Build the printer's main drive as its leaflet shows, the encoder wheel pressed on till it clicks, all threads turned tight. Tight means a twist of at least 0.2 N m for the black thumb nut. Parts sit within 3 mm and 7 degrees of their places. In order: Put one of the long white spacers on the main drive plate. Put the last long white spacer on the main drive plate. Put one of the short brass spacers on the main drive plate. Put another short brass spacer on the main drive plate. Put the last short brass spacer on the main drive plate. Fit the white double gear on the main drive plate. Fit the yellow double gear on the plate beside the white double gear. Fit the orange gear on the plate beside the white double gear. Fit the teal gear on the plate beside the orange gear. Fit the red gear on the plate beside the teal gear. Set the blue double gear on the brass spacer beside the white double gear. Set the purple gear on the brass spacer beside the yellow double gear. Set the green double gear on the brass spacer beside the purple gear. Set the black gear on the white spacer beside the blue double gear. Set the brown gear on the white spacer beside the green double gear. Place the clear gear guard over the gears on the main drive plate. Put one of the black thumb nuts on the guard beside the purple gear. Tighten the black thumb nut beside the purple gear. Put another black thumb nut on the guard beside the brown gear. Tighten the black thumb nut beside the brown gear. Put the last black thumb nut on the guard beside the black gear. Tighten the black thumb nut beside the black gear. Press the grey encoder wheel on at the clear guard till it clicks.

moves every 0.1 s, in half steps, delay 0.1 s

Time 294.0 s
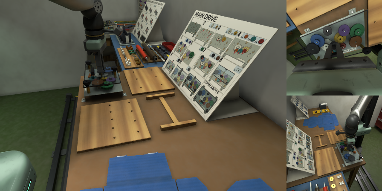C533 R458577414500600501498501400013e410488342

hold
R500498500
hold
hold
R500506500
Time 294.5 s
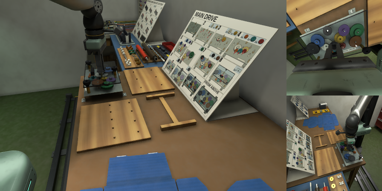C533 R458576414500600501498501400013e410488342

R500512500e494508507
R500516500
R500522500
R500528500
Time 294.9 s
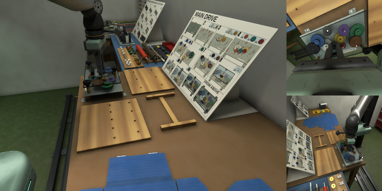C533 R458577414500600501498501400013e410488342

R500532500498498501500
R500534500
hold
R500532500
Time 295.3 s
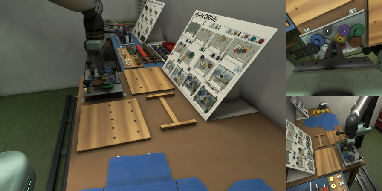C533 R457577414500600501499501400013e410488343

hold
R500530500
R500522500
R500514500
R500506500
R500498500
R500496500
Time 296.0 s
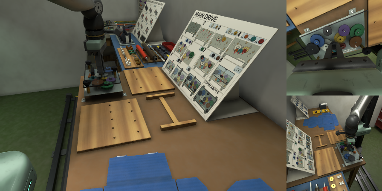C533 R457577414500600500499500400013e410489342

hold
hold
R500496500500500500510
R500496500500500500505
hold
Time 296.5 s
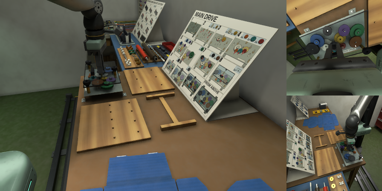C533 R458577414500600500499500400023e410488342

hold
hold
hold
R500484500
R500464500
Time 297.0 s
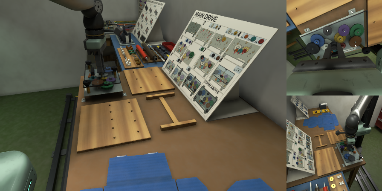C533 R457576414500600500499500400018e410488342

R499438498
R500422500500500500540
R500414500500500500540
R500418500500500500540
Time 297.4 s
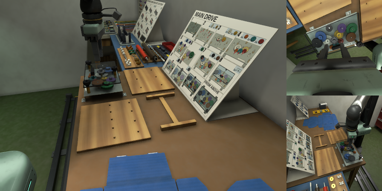C533 R457561414500600500499500400054e410485339

R499438498500500500540
R500460500500500500531e496498497
R500482500
hold
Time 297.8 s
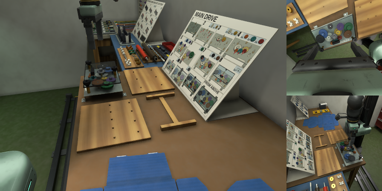C533 R457549413500600501499501400110e411483336

hold
hold
hold
hold
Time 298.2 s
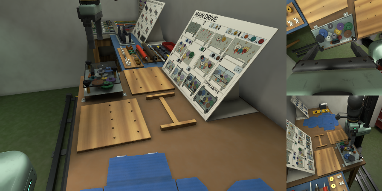C533 R457549413500600500499500400110e411483336

hold
hold
hold
hold
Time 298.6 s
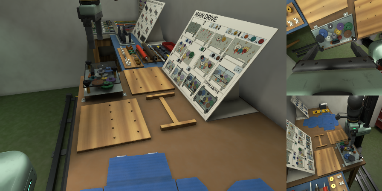C533 R457549413500600500499500400110e411483336

done
